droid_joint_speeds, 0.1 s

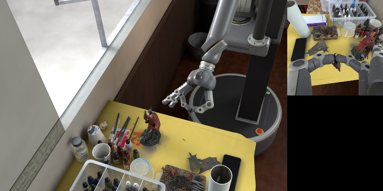R joints -97 21 -12 125 6 -20 101, 118 645 175, 11 78 -62, 99 -14 -1, 2, tips 0 -14 156, 30 108 171, 0 11 162, -30 94 176. Torso joints 665. Camera -105 1470 1253, 30 -59 -75, -92 -37 -8

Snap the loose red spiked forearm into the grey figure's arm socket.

[0.07, -0.03, 0.15, 0.33, 0.96, -1.04, 0.00, 1.00, 0.000, 0.020, -0.010, 0.000, 0.000, 0.000, 0.000, -0.020, -0.020, 0.000, 0.000, 0.000, 0.004]
